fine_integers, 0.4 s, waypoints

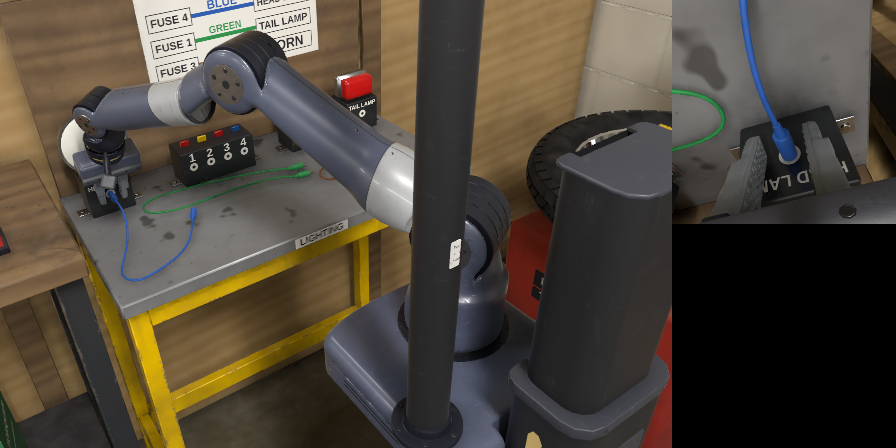R 711 308 904, 39 0 -92, 0 100 0, 32. Base. Camera -443 515 1541, 70 -44 -56, -55 -83 -4
71102,30798,90363,31,27393,45,3158,0,0,0

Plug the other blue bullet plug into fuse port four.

68345,29305,93257,1024,27515,-187,3158,2,0,0
